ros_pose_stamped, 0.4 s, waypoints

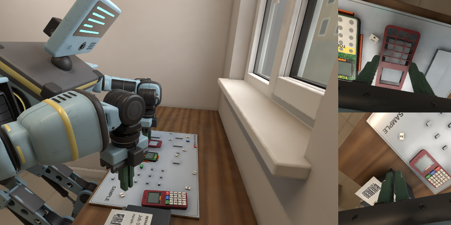R 478 -289 114, 0 0 -100, 52 86 0, 6. L 450 91 34, 0 1 -100, 2 100 1, 58. Base. Camera 613 -682 460, -8 94 -34, 99 10 4
right_pose: {position: {x: 0.4776, y: -0.2886, z: 0.1142}, orientation: {x: -0.268, y: -0.963, z: 0.001, w: 0.001}}
right_gripper: {position: 0.0055}
left_pose: {position: {x: 0.4500, y: 0.0910, z: 0.0341}, orientation: {x: -0.008, y: -1.000, z: -0.003, w: 0.002}}
left_gripper: {position: 0.0581}
base: {forward: 0.0000, left: 0.0000, turn_left: 0.000}

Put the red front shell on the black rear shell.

right_gripper: {position: 0.0078}
left_pose: {position: {x: 0.4498, y: 0.0539, z: 0.0596}, orientation: {x: -0.009, y: -1.000, z: -0.002, w: 0.001}}
left_gripper: {position: 0.0475}
base: {forward: 0.0000, left: -0.0002, turn_left: 0.000}
